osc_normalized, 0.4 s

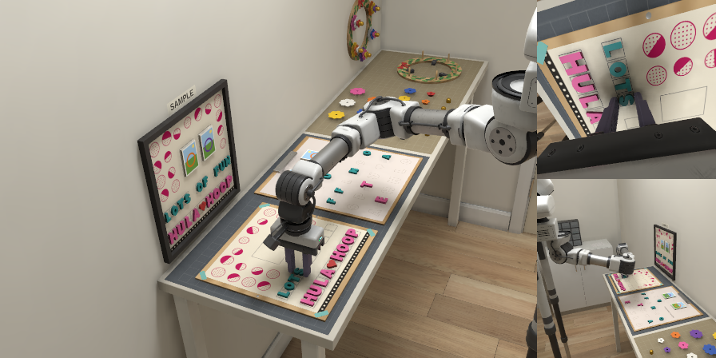R 634 227 13, 0 0 -100, 100 1 0, 28. Base. Camera 135 1134 929, 44 -72 -54, -87 -48 -7

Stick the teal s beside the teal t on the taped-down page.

[-0.002, -0.001, 0.033, 0.000, 0.000, 0.000, 0.30, 0.000, 0.000, 0.000]
